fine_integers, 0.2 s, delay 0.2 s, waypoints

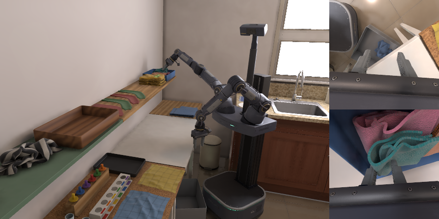R 262 -868 1242, 56 -35 -75, 71 66 22, 29. L 535 95 871, 0 1 -100, 100 1 0, 55. Base. Camera 1532 1277 1670, -49 -81 -33, -86 51 1
26161,-86766,124221,10557,21764,-976,2890,53478,9538,87131,-22116,-22251,-77,5530,0,0,0

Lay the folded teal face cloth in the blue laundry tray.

23584,-85230,126221,10509,21805,-947,3489,53472,9540,87143,-22118,-22252,-75,5530,-11,-75,8
